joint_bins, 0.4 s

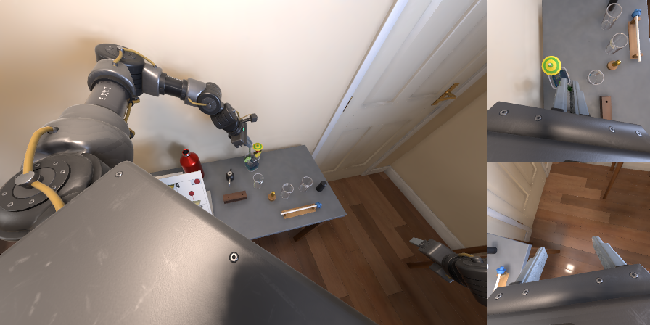R joints 53 67 -73 121 -66 -51 -30, 474 -431 228, 51 -18 -84, -33 -94 0, 81. L joints 91 52 -116 109 -36 -13 -102, 553 277 256, 38 -33 -87, -84 -51 -17, 7. Torso joints 906. Base. Head 32 54. Camera 111 38 811, 50 30 -81, 52 -85 0

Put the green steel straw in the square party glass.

128 128 128 129 127 127 129 188 101 122 123 125 162 92 103 18 128 128 128 128 128 128
